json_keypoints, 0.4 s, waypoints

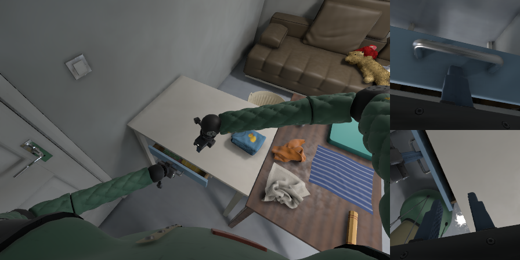R 580 18 940, 8 16 -98, 80 -60 -3, 40. L 559 179 716, 56 -27 -78, 45 89 0, 0. Base. Head 6 53. Camera 135 10 1688, 59 6 -81, 10 -100 0
{"right": {"points": [570.4, -0.8, 1057.8, 555.7, 36.2, 940.7, 603.7, 0.3, 938.7]}, "left": {"points": [492.1, 212.4, 809.8, 563.2, 188.4, 715.7, 554.3, 170.5, 715.6]}, "base": [0.0, 0.0, 0.000], "head": [0.099, 0.929]}

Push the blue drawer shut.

{"right": {"points": [569.8, -0.3, 1057.9, 555.5, 36.0, 940.5, 603.7, 0.5, 938.9]}, "left": {"points": [519.5, 199.2, 809.3, 592.4, 173.8, 716.9, 583.5, 155.9, 716.9]}, "base": [0.5, 0.4, 0.000]}
